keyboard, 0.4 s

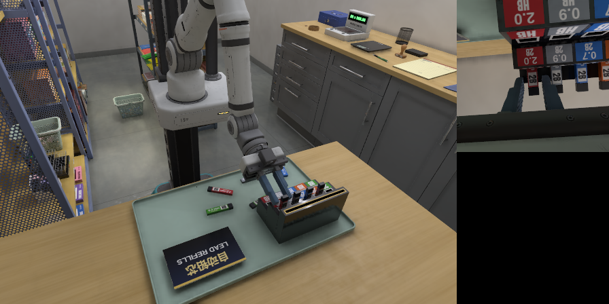R 137 487 461, 39 38 -84, 91 0 42, 26. Base. Camera 1460, 1 61 79, 100 -2 0

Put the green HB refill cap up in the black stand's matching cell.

> a19 r8 w24 i3 q6 j11
